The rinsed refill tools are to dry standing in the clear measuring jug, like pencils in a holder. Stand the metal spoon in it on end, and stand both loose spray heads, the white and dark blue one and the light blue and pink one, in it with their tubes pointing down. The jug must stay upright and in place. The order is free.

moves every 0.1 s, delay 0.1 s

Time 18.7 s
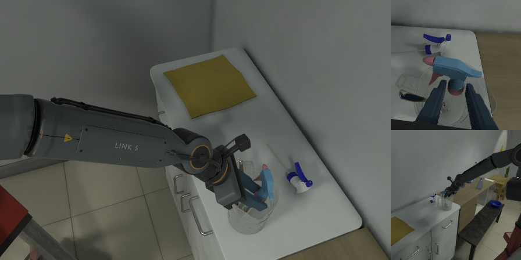C552 R536693344562578505516494401041e409582308

hold
hold
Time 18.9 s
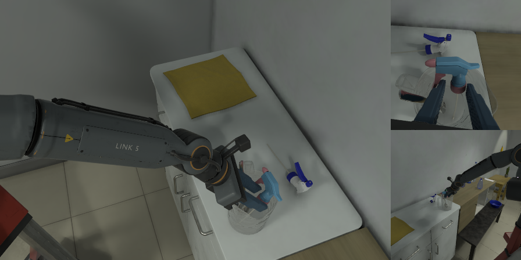C552 R536693344562578505516494401041e409582308

hold
hold
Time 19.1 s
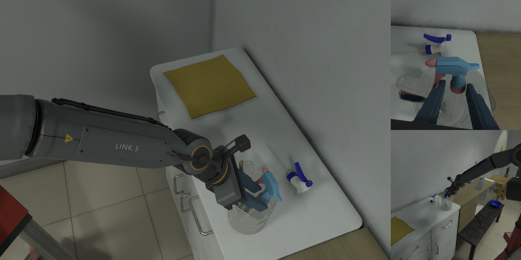C552 R536693344562578505516494401041e409582308

R494492499
R488483499
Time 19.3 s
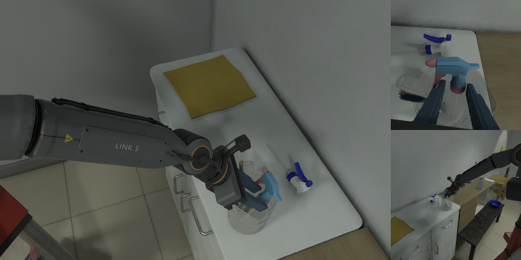C552 R536693344562578505516494401041e409582308

R481469500500502500500
R482461503502505502500
